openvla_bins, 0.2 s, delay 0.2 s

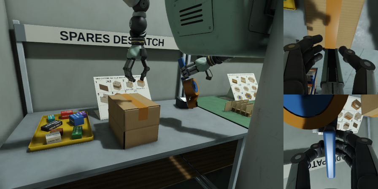R 262 -131 928, -70 32 64, -63 17 -76, 16, tips 0 -19 145, 23 16 146, 0 15 146, -23 14 146. L -23 -79 726, -3 97 26, 89 -9 44, 35, tips 0 27 145, 23 -26 147, 0 -26 146, -23 -25 146. Base. Camera 1247, 3 -97 -25

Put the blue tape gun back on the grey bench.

135 144 132 128 159 134 2 128 128 128 128 128 128 128 129 129 128 129 129 128 128 128 128 128 128 72 128 128 128 128 128 128 128 128 128 128 128 128 128 128 128
